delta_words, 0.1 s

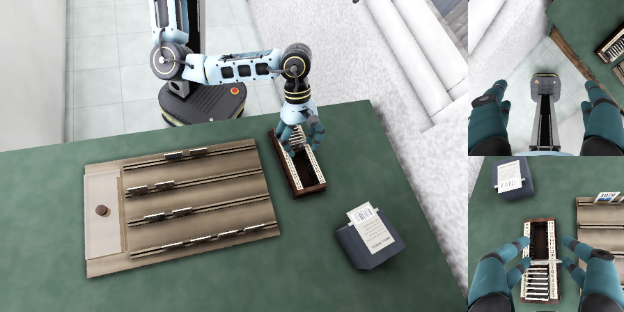R 235 626 304, 25 82 -52, -95 12 -28, 46, tips 19 -31 131, 19 31 131, -19 32 131, -19 -31 131. L 362 424 679, 0 100 0, -54 0 -84, 112, tips 19 66 131, 19 -66 131, -19 -66 131, -19 66 131. Base. Camera 759, 9 92 39, 100 -10 0

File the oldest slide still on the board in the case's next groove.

R right 23 down 3 away 8 ccw 1 tipright 1 open 1t500500500i500500499m500496500r500503500 L right 0 tipaway 0 B500500500
